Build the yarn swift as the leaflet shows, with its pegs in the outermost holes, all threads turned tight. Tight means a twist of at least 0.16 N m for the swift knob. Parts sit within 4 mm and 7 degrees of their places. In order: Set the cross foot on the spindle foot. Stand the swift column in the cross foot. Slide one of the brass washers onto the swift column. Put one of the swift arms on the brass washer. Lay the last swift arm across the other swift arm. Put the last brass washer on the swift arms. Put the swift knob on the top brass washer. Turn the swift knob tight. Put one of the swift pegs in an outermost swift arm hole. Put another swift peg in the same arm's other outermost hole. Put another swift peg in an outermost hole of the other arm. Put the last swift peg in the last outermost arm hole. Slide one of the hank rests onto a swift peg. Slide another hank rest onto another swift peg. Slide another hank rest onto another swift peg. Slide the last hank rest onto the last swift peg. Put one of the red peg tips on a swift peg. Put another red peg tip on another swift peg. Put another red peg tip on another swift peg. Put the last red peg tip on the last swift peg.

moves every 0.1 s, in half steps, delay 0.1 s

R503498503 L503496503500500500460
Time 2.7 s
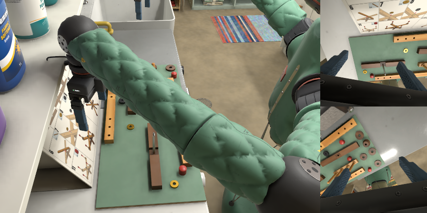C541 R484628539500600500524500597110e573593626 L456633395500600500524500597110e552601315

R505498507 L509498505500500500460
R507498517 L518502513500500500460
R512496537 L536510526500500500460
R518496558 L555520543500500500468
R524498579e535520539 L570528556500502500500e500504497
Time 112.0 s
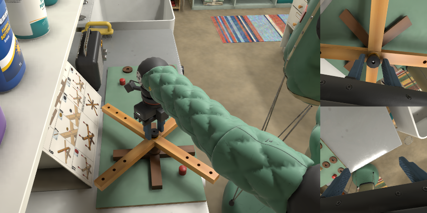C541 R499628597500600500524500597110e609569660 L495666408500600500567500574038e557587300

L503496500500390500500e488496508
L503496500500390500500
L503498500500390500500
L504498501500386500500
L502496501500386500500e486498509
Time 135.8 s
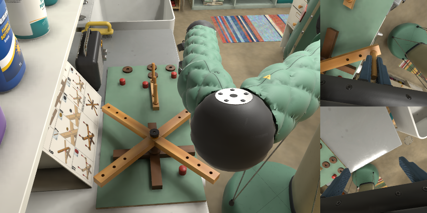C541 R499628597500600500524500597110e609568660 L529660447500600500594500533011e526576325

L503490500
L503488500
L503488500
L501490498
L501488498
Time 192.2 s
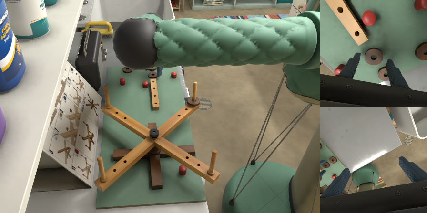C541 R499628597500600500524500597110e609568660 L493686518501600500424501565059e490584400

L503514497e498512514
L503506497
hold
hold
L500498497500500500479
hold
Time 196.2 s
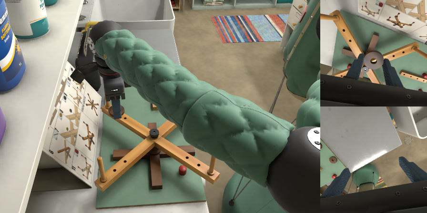C541 R499628597500600500524500597110e609568660 L469640402500600501481499598042e549577306

L479488394497516500500e539512473
L479494397499512502500
L481498403499508502500
L485510420
L489516443
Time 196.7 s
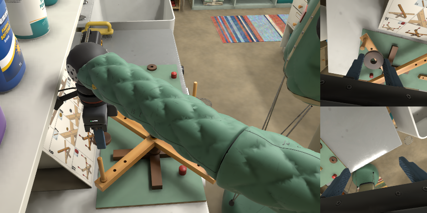C541 R499628597500600500525500597110e609568660 L463639375500600500493500600042e563582297

L495518469
L499514489
L501508498
hold
L504496501
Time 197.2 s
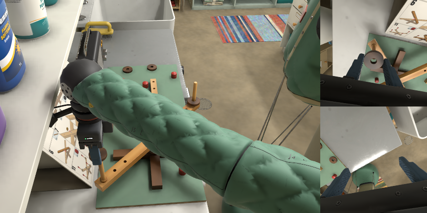C541 R499628597500600500524500597110e609568660 L462643369500600500493500600042e566585295

hold
hold
hold
L502496504
L503496505
L503496505
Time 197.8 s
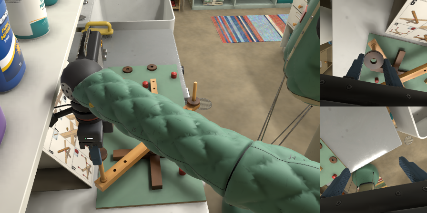C541 R499628597500600500524500597110e609568660 L462643369500600500493500600042e566585295

hold
hold
L504502501
L506508500501502498500
L504512501
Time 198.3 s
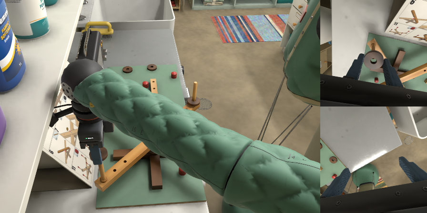C541 R499628597500600500524500597110e609568660 L462644369500600500493500600042e565585295

L502512501
L502514501
L504514501
L504510501
L504508501
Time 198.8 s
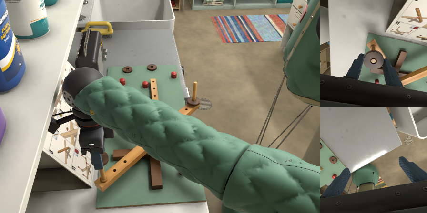C541 R499628597500600500524500597110e609568660 L462648369501600500493500600042e565586295

hold
hold
hold
L500504503
L500512503
L503518503
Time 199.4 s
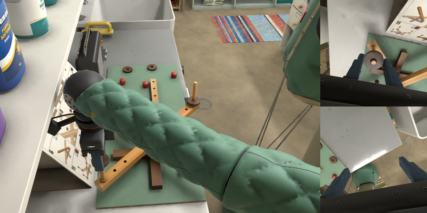C541 R499628597500600500524500597110e609568660 L462650369501600500493500600042e565586295

L503518503e485492508
L504520501
L502518501
L503518500
L502514501
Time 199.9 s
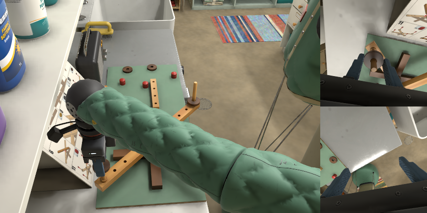C541 R499628597500600500524500597110e609568660 L462656369501600500493500600042e565586296

L502512501
L503510503
L503510503
L504510501
L503508500
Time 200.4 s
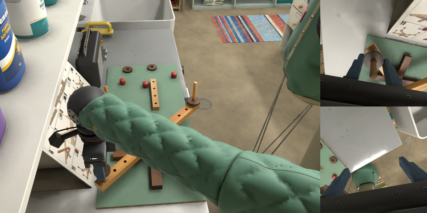C541 R499628597500600500524500597110e609568660 L462660369501600500493500600042e564586296

L502504501
L503502503
L503504503
L503504500
L502504501
